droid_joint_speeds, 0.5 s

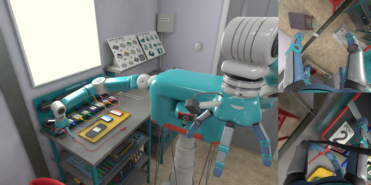R joints 29 79 -38 63 -107 80 -8, 380 -712 33, -10 -23 -97, -99 4 9, 7, tips 0 -10 111, 93 0 112, 0 10 111, -101 0 104. L joints 127 36 -104 32 -52 113 -68, 538 218 488, 0 -1 -100, 0 -100 1, 126, tips 0 73 123, 73 0 123, 0 -73 123, -73 0 123. Torso joints 515. Base. Camera 863 222 741, -75 -50 -42, -55 84 -2

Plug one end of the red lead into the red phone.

[0.00, 0.01, -0.02, 0.03, -0.05, 0.00, 0.04, 1.00, 0.000, 0.000, 0.000, 0.000, 0.000, 0.000, 0.000, 0.000, 0.000, 0.000, 0.000, 0.000, 0.00, 0.00, 0.00, 0.00, 0.00, 0.00, 0.00, 0.00, 0.000, 0.000, 0.000, 0.000, 0.000, 0.000, 0.000, 0.000, 0.000, 0.000, 0.000, 0.000, 0.000, 0.000, 0.000, 0.000]
